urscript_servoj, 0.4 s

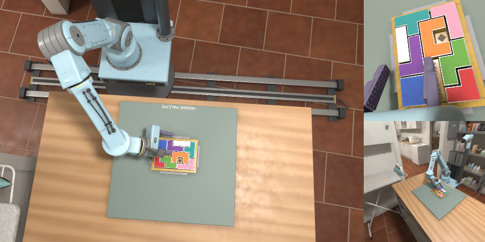R joints 15 29 39 106 -118 -51 -93, 523 259 40, 0 79 -61, 100 -1 -1, 53. Torso joints 323. Base. Camera 633 323 1028, -22 -2 -98, -8 100 -1
servoj([0.2678, 0.5066, 0.6759, 1.8467, -2.0517, -0.8959, -1.6222])
rq_move(67)
set_torso([0.323])
set_base([0.000, 0.000, 0.0000])

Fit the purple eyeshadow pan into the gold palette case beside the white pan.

servoj([0.3194, 0.4166, 0.6765, 1.7761, -2.0442, -1.0681, -1.4663])
